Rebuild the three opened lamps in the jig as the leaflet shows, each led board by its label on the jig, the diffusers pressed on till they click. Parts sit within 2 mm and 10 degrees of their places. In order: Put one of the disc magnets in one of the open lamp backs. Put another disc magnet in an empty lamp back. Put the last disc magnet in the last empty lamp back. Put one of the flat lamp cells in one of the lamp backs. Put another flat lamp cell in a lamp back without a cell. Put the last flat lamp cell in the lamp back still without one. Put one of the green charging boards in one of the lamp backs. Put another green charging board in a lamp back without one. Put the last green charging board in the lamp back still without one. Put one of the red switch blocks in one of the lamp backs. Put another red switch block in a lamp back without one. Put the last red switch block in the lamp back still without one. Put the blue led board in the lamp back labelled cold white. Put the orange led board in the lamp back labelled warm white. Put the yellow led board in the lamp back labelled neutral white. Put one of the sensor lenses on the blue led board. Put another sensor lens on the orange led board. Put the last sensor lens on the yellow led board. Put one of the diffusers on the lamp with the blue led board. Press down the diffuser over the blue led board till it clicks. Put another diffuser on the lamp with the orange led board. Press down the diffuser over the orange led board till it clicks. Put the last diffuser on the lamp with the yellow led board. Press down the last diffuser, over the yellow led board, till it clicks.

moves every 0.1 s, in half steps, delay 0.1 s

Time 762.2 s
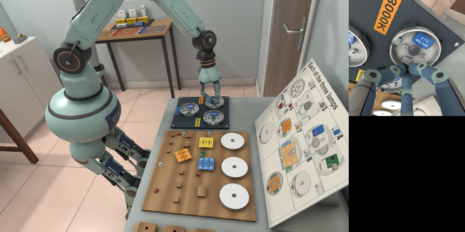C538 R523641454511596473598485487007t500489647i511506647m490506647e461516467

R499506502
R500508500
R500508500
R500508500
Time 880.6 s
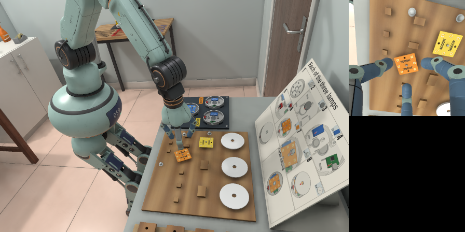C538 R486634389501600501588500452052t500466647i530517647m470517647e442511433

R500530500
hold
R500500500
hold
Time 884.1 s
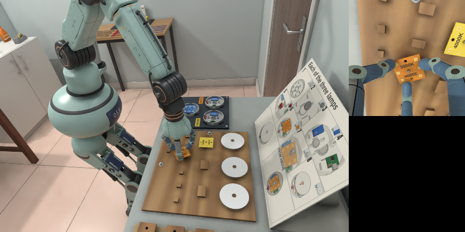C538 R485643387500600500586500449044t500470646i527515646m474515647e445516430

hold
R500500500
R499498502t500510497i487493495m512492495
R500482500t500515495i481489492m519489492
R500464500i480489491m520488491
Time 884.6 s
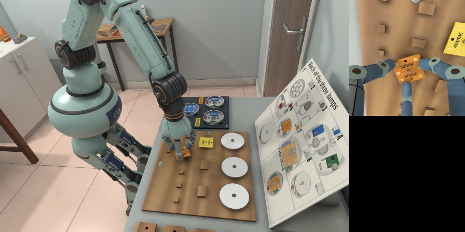C538 R485642387500600500586500449044t500470646i527515646m474515647e445516430

R500460500
R500464500t500516494
R500480500
hold
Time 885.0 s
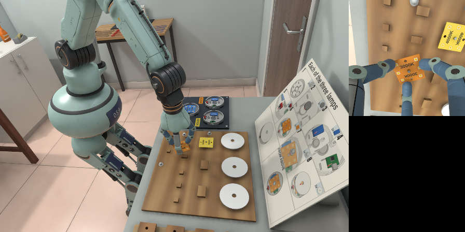C538 R485635387500600500586500449044t500470646i527515647m475515647e442512432

R501500498
hold
hold
R499494502
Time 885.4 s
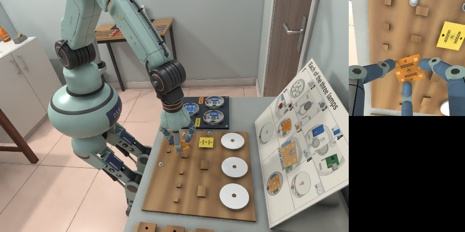C538 R485634387500600500586500449044t500470646i527515647m475515647e442512433

R501486503500498500500
R505474510500496500500
R512466524500490500500
R526474549500480500500
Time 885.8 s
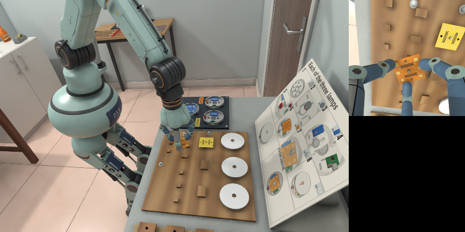C538 R485631388500600500587500450044t500470646i527515647m475515647e441510434

R540488569500470500500
R544498577500464500500
R543504578500464500500
R544506581500464500500
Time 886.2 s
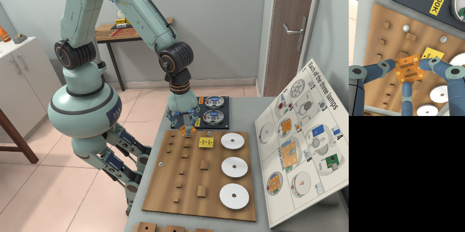C538 R493627401500600500595500469044t500470646i527515647m475515647e442507442

R544504581503464499500
R543504578503464499500
R543506578502464501500
R543506578500464500500
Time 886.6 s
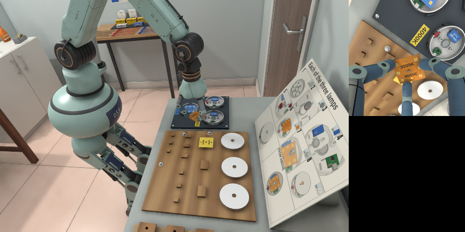C538 R502628419500600500600500496044t500470646i527515647m475515647e446507449

R545504579501464498500
R543504578503464499500
R541506578502464501500
R543508578500464500500
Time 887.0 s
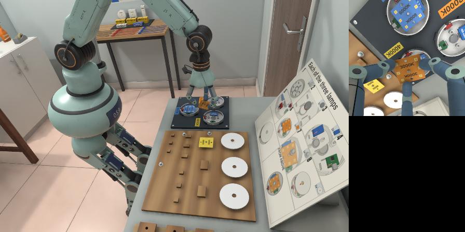C538 R512629437500600500597500524044t500470646i527515647m475515647e451509456

R543510578501464498500
R541520573503472499500
R535532565502482501500
R522540538500490500500
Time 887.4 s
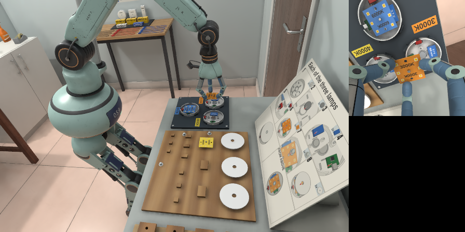C538 R521632454500600500588500548044t500470646i527515647m475515647e457513463

R508542514
R499528502
R500516500
R500506500
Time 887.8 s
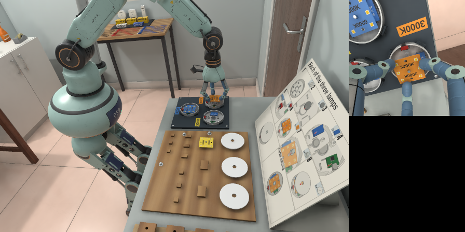C538 R524640459499600500586500552044t500470646i527515647m475515647e462518466

hold
hold
hold
R499504502
R499508504
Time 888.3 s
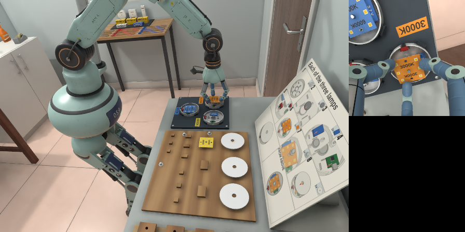C538 R524641459500600500586500551044t500470646i527515647m475515647e462519465

R499510504
R499508502501502498500
hold
R500502500500500500500
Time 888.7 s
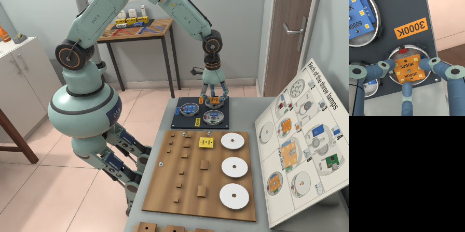C538 R524643459500600500586500551044t500470646i527515647m475515647e462519466

hold
hold
hold
R500502500
R500508500497500501500
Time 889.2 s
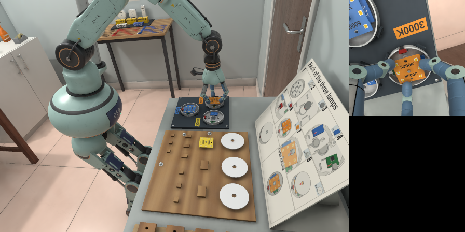C538 R524643459500600500586500551044t500470646i527515647m475515647e463520466

R500510500
R499508502
hold
R500502500
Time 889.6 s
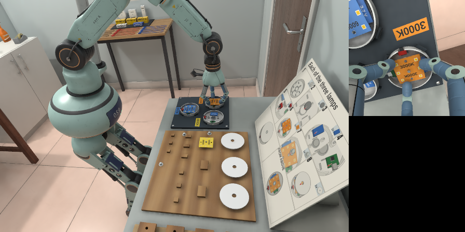C538 R524645460500600499586501551044t500470646i527515647m475515647e463521466

R500504500
hold
R500500500
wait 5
Rt500515495i481489492m519488492
Rt500509497i487493495m512492495
Rt500500499i497498498m501498498
Rt500495500i503502500m496502500
Ri504502500m495502500
Rt500495501m495503501
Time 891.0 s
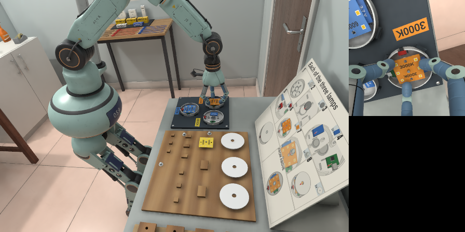C538 R524645460500600499586501551045t500469646i527515646m474515646e463521466

Rt500495501m497501500
Rt500494501m498501500
R498500499
R498496499t500493502m497502501
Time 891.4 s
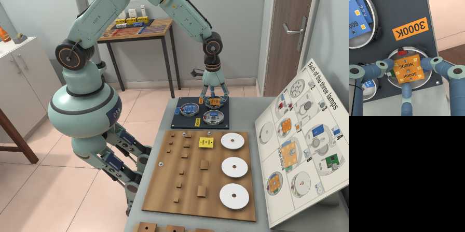C538 R524645460500600499586501551049t500468646i529517646m472516646e463521466

R499488497
R499476497502500501500t500493502i502501501
R500468500t500497500i501501500m499501500
R502458501t500502499m501500500
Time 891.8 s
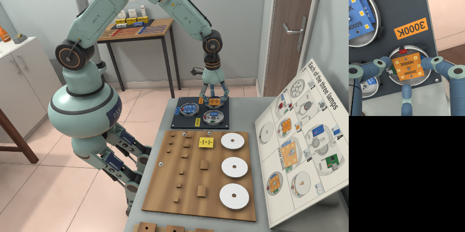C538 R523642459500600500586500551056t500462648i530517647m469518647e462519466

R500458500t500504499i499500500
R500476500m501499500
hold
hold
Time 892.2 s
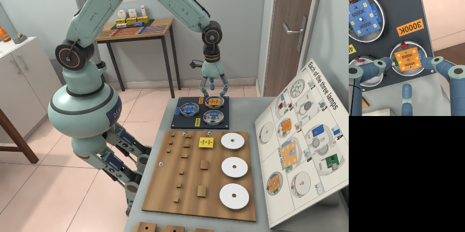C538 R523634459500600500586500551054t500464647i530518647m470518647e459515466

hold
R497476490t500501500
R492456476
R484466440501498498500
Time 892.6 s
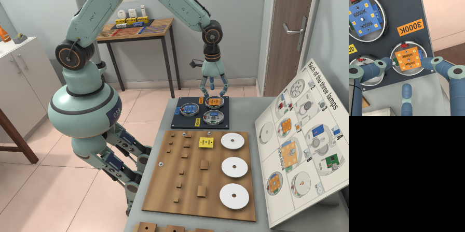C538 R523632459499600500586500551053t500465647i530517647m470517647e458514466

R476486405
R471498384500498500500
R470504382499498502500
R470506383499496502500
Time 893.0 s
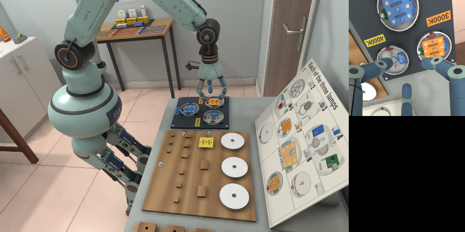C538 R519628440500600501585499552053t500466647i530517647m470517647e454511458

R470506383
R468508383
R469512385498498499500
R473524402
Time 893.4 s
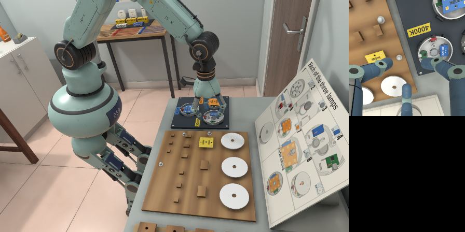C538 R512629414500600501584500554053t500466647i530517647m470517647e452513446

R480536424
R489546457
R496544488
R500526500
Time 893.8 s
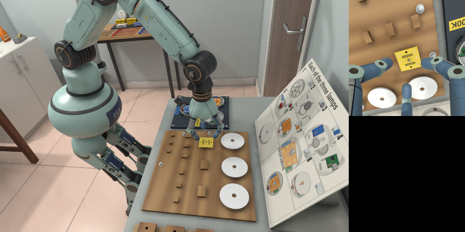C538 R507636397500600501584500554053t500466647i530517647m470517647e453520437

hold
R500502500500500500500
hold
R499500502
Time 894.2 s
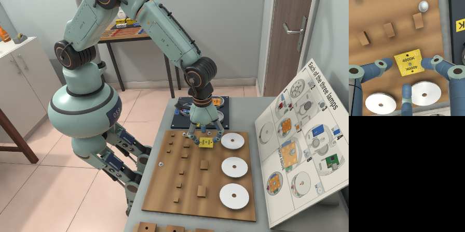C538 R507640397500600500584500554053t500466647i530517647m470517647e454521436

R499500504500498500500
R495502507
R496506505
R499510502
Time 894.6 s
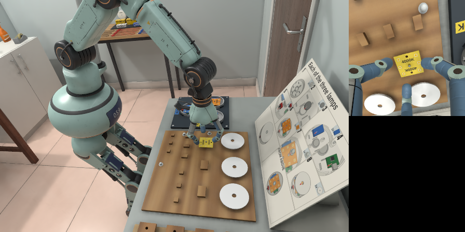C538 R507640398500600500583500555053t500466647i530517647m470517647e454521436

R502512501
R500512500
R500510500
R500508500
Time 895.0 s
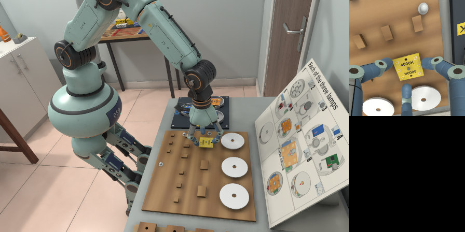C538 R507643398500600500583500555053t500466647i530517647m470517647e455522436

R500508500
R500508500
R500506500
R500506500
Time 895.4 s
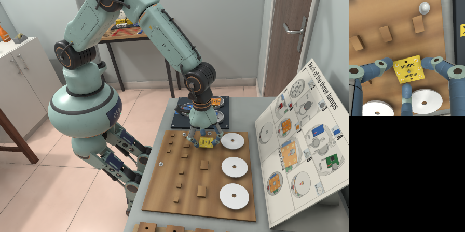C538 R507644398500600500583500555053t500466647i530517647m470517647e455523435

R500506500
hold
Rm501500500
hold
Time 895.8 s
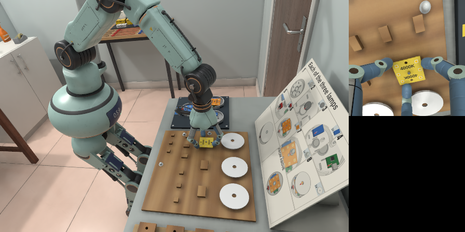C538 R507645398500600500583500555053t500466647i530517647m470517647e456524435

hold
Rt500505500i496497500m505497500
hold
Rt500505500i496497500
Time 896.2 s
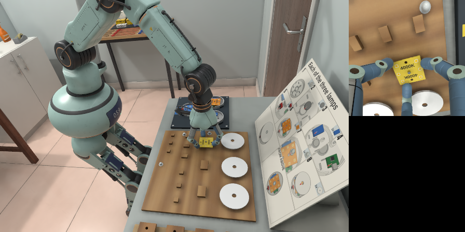C538 R507645398500600500583500555049t500468647i528516647m472517647e456524435

Rt500503499i496498499m504497499
Rt500506498i492496497m508495497
Rt500508497i489494496m511493496
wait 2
R500500500
R500496500
R500494500
R500492500
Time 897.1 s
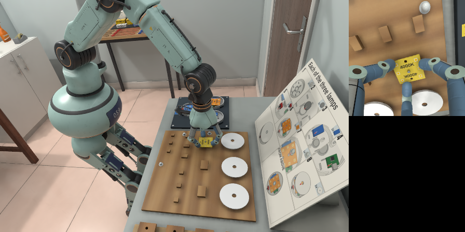C538 R507645398500600500583500555044t500470646i526515647m474515647e455524435

R500490500
R500490500
hold
R501498498
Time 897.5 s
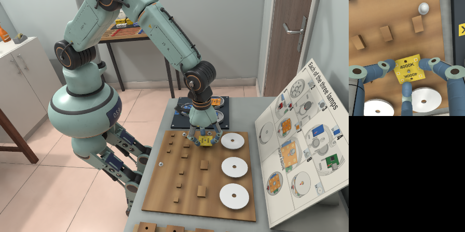C538 R507643399500600500583500555044t500470646i526515647m474515647e455522436

hold
R500500500
R500496500t500510497i487493495m513492495
R500480500t500515495i481489492m519489492
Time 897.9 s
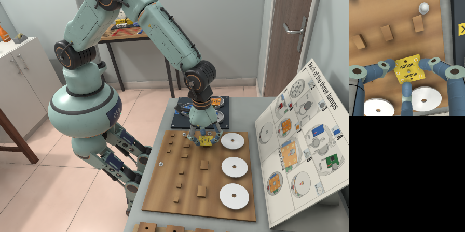C538 R507643398500600500583500555044t500470646i526515647m474515647e455522436

R500464500t500516494i480489491m520488491
R500462500
R500466500
R500480500
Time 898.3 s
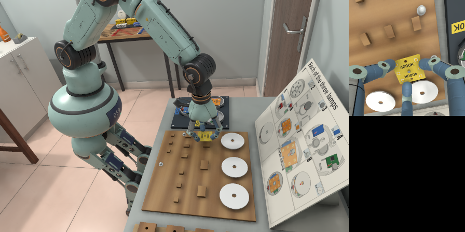C538 R507636398500600500583500555044t500471646i527515647m474515647e453519437

hold
hold
hold
R500494500
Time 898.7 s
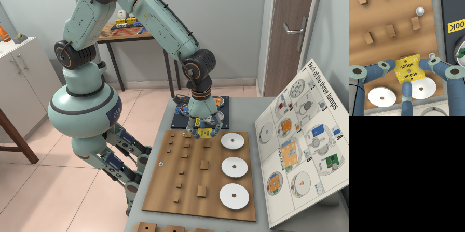C538 R507634398500600500583500555044t500471646i527515647m474515647e452518438

R499488502
R503476510
R508468524
R521478557500504500500
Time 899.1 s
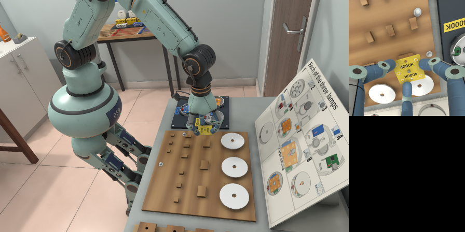C538 R507630400500600500584500555044t500471646i527515647m474515647e451516439

R532494591500506500500
R538508609500506500500
R538516607500504500500
R531530593502504501500
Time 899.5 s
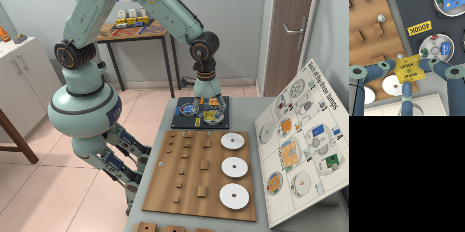C538 R514629420500600500586500552044t500471646i527515647m474515647e452513447

R523540573502504501500
R514544542
R505540515
R500526500
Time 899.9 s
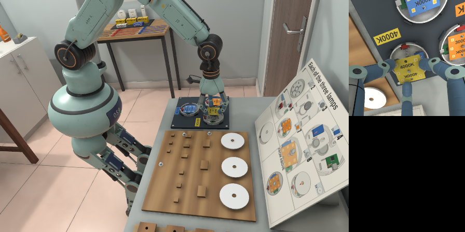C538 R519638433499600500587501550044t500471646i526515647m474515647e458517453

R499516497
R500506500
hold
hold
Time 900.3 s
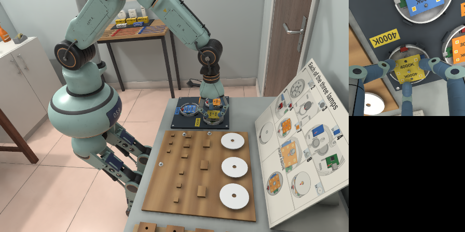C538 R518641433500600501587500550044t500471646i526515647m474515647e459519453

hold
R500502500500502500500
R500506500
R500508500501502498500
R500508500
